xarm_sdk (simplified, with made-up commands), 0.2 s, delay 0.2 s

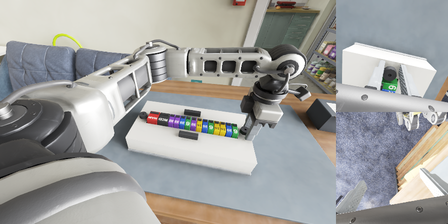R 298 -358 300, 0 0 -100, 0 100 0, 110. L 474 132 86, 0 -1 -100, -81 -59 1, 30. Base. Head 49 40. Camera 96 64 415, 51 58 -64, 75 -66 0
right.set_servo_cartesian([298.2, -358.0, 300.1, -179.9, 0.0, -180.0])
right.set_gripper_position(850)
left.set_servo_cartesian([474.3, 131.9, 86.1, 179.6, -0.1, -54.1])
left.set_gripper_position(229)
base.move(0.0, 0.0, 0.0)
head.move(48.7, 40.0)

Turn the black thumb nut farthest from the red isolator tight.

right.set_servo_cartesian([297.9, -358.0, 300.1, -179.9, 0.0, -180.0])
left.set_servo_cartesian([465.5, 147.5, 86.3, 179.6, -0.2, -54.2])
base.move(-0.1, -0.1, 0.0)
head.move(48.6, 40.0)
